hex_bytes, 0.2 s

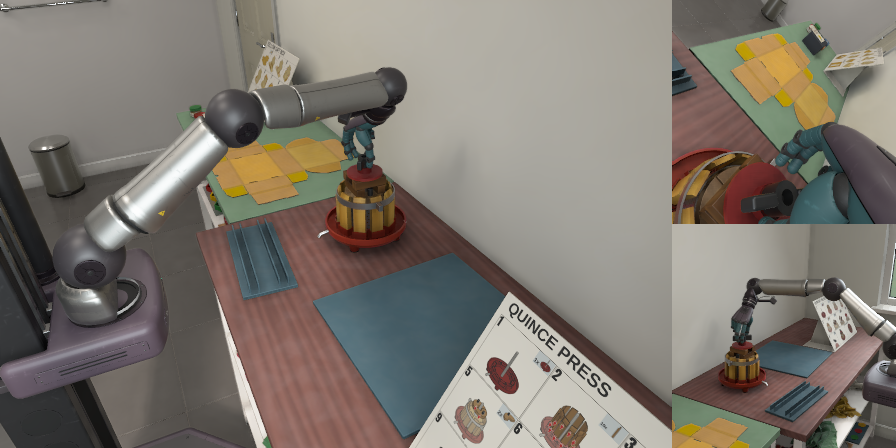R 36 514 1120, 9 99 7, -57 -1 82, 52, tips 15 13 124, 24 80 125, 6 80 125, -10 40 66, -21 39 59. Base. Camera 736, -3 53 85, 100 5 0

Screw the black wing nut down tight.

7F97DC80380380481B755800800800800800800800800800800800800800800800800800800
